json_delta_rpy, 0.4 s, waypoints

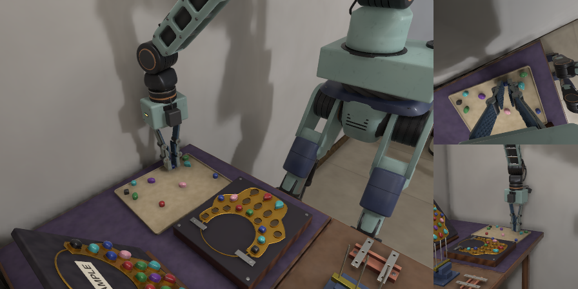R 463 -299 29, 0 0 -100, -99 17 0, 11. Base. Camera 843 246 494, -60 -59 -54, -69 72 -3

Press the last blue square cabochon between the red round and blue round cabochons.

{"arm": {"position": {"x": 1.4, "y": 5.3, "z": 12.1}, "grip": 0.05}, "base": {"forward": -0.3, "left": 0.5, "turn_left": 0.0}}
